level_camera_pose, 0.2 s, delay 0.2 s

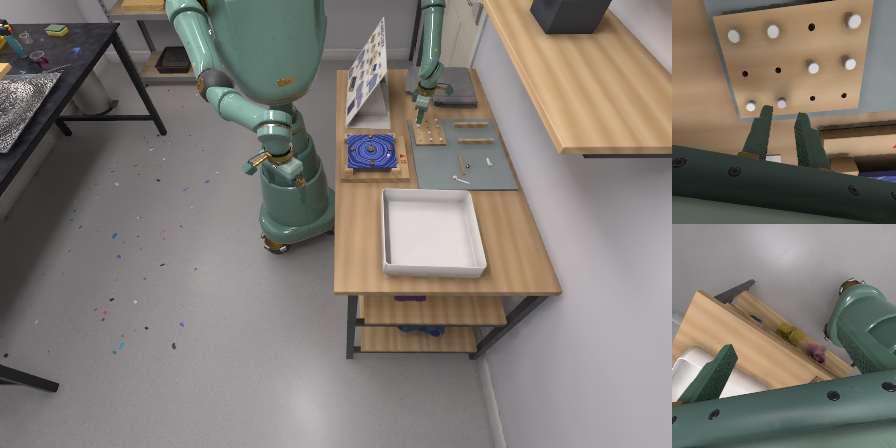R -149 739 645, 0 100 0, -76 0 64, 110. L 326 925 1179, -1 100 1, -34 1 -94, 26. Base. Camera 1797, -1 82 58, 100 2 0
R463685411500600500424500564110 L581731545499600501466501406026 B500500500

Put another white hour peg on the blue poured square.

R463685411500600500424500565110 L582733545499600501468501405026
